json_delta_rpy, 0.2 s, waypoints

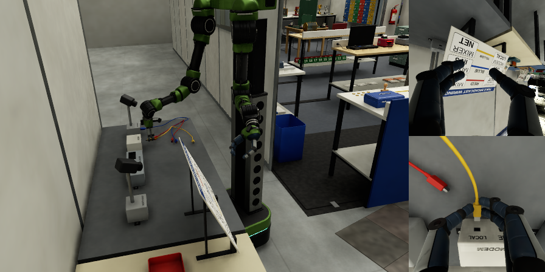R 523 -165 47, -1 3 -100, 13 99 2, 8, tips 0 -13 144, 12 11 145, -12 13 146. L 347 588 230, 76 31 -57, -37 93 0, 44, tips 0 31 145, 12 -30 146, -12 -30 147. Base. Camera 1042 1612 899, -41 -81 -42, -88 47 -3

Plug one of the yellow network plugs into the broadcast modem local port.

{"right": {"position": {"x": 1.7, "y": -2.6, "z": -0.2}, "rotation": {"roll": -0.2, "pitch": -0.2, "yaw": -0.5}, "grip": 0.00, "thumb": {"thumb_x": 0.0, "thumb_y": 9.7, "thumb_z": -3.9}, "index": {"index_x": 0.0, "index_y": -8.0, "index_z": -3.0}, "middle": {"middle_x": 0.0, "middle_y": -9.0, "middle_z": -3.0}}, "left": {"position": {"x": -0.5, "y": 0.4, "z": 0.0}, "thumb": {"thumb_x": 0.0, "thumb_y": 0.1, "thumb_z": 0.0}, "index": {"index_x": 0.0, "index_y": -0.1, "index_z": -0.1}, "middle": {"middle_x": 0.0, "middle_y": -0.1, "middle_z": -0.1}}}
